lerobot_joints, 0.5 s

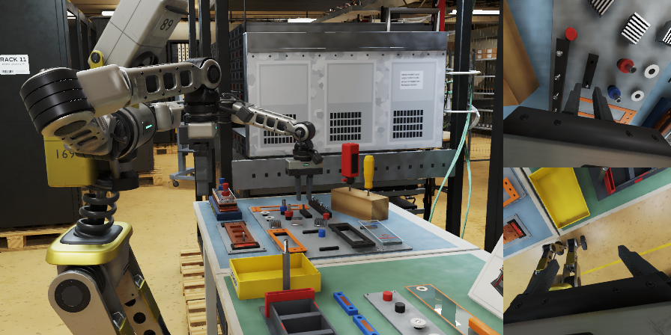R joints -8 105 33 134 -63 96 -129, 273 -298 231, 0 0 -100, 0 -100 0, 110. L joints 97 41 -112 71 -79 75 -52, 541 287 57, 0 0 -100, -99 -16 0, 22. Torso joints 430. Base. Camera 347 -1241 424, 2 98 -17, 100 -2 -2
{"right_j1.pos": -8.4, "right_j2.pos": 104.6, "right_j3.pos": 32.5, "right_j4.pos": 134.1, "right_j5.pos": -63.0, "right_j6.pos": 96.2, "right_j7.pos": -129.1, "right_grip.pos": 100, "left_j1.pos": 96.6, "left_j2.pos": 40.8, "left_j3.pos": -112.1, "left_j4.pos": 71.5, "left_j5.pos": -79.2, "left_j6.pos": 75.0, "left_j7.pos": -52.4, "left_grip.pos": 20, "t1.pos": 429.9, "forward.pos": 0.0, "left.pos": 0.0, "turn_left.pos": 0.0}

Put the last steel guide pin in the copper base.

{"right_j1.pos": -8.4, "right_j2.pos": 104.6, "right_j3.pos": 32.5, "right_j4.pos": 134.1, "right_j5.pos": -63.0, "right_j6.pos": 96.2, "right_j7.pos": -129.1, "right_grip.pos": 100, "left_j1.pos": 93.8, "left_j2.pos": 40.4, "left_j3.pos": -112.6, "left_j4.pos": 70.7, "left_j5.pos": -80.5, "left_j6.pos": 72.1, "left_j7.pos": -52.0, "left_grip.pos": 20, "t1.pos": 429.9, "forward.pos": 0.0, "left.pos": 0.0, "turn_left.pos": 0.0}
